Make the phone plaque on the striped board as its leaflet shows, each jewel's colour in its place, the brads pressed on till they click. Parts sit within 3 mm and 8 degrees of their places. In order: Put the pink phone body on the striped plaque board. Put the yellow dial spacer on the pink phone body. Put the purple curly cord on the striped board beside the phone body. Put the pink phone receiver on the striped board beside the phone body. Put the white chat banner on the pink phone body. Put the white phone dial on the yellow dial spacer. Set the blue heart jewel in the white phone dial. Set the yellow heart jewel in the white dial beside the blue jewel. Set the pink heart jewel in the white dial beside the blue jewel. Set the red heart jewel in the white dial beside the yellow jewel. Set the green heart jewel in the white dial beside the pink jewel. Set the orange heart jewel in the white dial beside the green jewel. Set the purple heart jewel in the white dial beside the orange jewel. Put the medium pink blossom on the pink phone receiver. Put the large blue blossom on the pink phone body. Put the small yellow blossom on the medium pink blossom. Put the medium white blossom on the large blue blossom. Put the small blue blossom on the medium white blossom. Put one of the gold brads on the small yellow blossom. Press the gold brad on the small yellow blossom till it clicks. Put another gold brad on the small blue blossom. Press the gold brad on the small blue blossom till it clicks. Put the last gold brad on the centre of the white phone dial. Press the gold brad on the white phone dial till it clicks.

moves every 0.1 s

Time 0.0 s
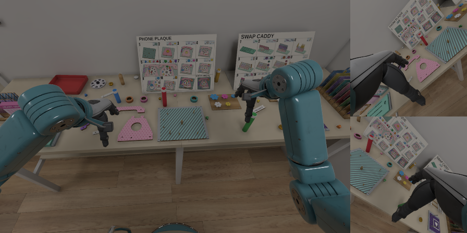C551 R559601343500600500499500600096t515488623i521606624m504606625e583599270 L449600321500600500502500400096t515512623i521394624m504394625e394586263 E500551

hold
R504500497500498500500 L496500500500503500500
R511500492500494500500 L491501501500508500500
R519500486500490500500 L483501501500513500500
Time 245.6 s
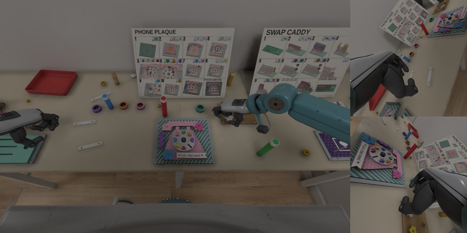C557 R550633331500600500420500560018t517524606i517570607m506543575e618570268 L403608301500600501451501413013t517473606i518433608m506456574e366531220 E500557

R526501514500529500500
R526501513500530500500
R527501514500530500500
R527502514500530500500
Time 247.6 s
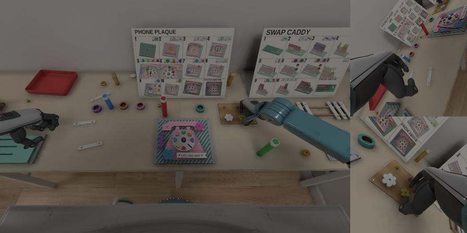C557 R574648344500600500498500600018t517524606i517570607m506543575e615580261 L403608301500600501451501413013t517473606i518433608m506456574e366531220 E500557

R499506500
R500503500
R500502500
hold
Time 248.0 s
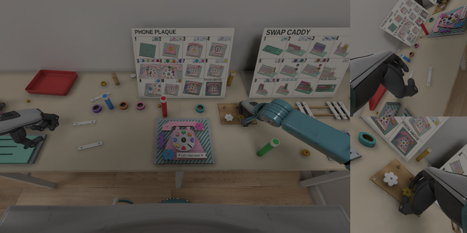C557 R574649344500600500498500600018t517524606i517570607m506543575e614581261 L403608301500600501451501413013t517473606i518433608m506456574e366531220 E500557

Rt501505500i501495500
hold
hold
Rt500502500i500495500
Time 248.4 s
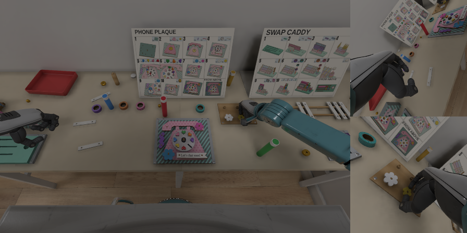C557 R574649344500600500498500600012t518528606i518566607m506543575e614581261 L403608301500600501451501413013t517473606i518433608m506456574e366531220 E500557

Rt499498500
Rt499496500i500496500
Rt500500499i500499500m500500499
Rt500503499i500498499m500500497
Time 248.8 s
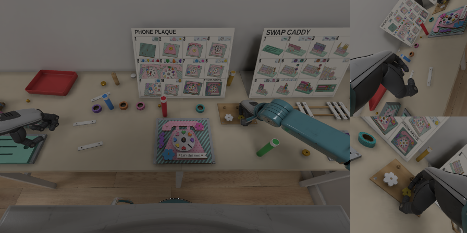C557 R574649344500600500498500600012t517526606i518563608m506543574e614581261 L403608301500600501451501413013t517473606i518433608m506456574e366531220 E500557

hold
Rt501504500i501497499m500500497
Rt501504499i501495498m500500497
Rm500500497
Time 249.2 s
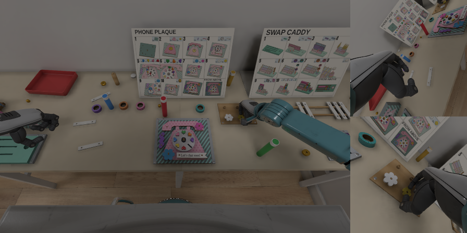C557 R574649344500600500498500600010t518528607i518563608m506543571e614581261 L403608301500600501451501413013t517473606i518433608m506456574e366531220 E500557

Rt500504498i501494498m500500497
R500498500m500500497
R500494500e504494502
R498487500m500500497
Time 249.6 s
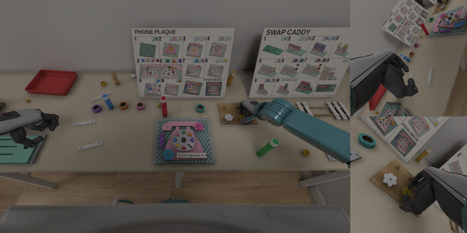C557 R574647344500600500498500600010t518529607i518564608m506543567e615580261 L403608301500600501451501413013t517473606i518433608m506456574e366531220 E500557

R494479499
R482477495
R467480492m500501498
R454485489
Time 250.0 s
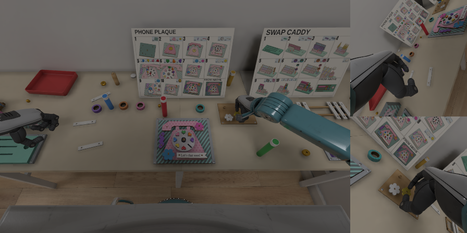C557 R564639341500600500498500600010t518529607i518564608m506544564e615579263 L403608301500600501451501413013t517473606i518433608m506456574e366531220 E500557

R446490487
R443495486
R443498485e468520514
R447501486e468518512
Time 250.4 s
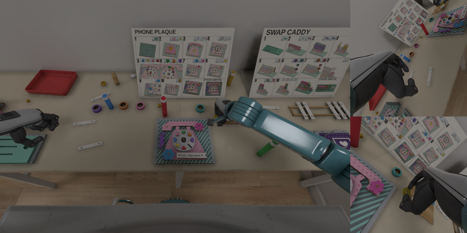C557 R540637335500600500498500600010t518529607i518564608m506544563e603588268 L403608301500600501451501413013t517473606i518433608m506456574e366531220 E500557

R453505488e468516509
R464510491
R477514494
R488513497
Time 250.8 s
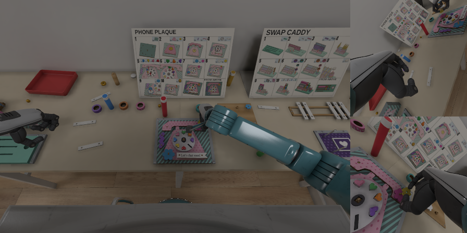C557 R527641331500600500498500600010t518529607i518564608m506544563e592594270 L403608301500600501451501413013t517473606i518433608m506456574e366531220 E500557

hold
R499502500
hold
hold
hold
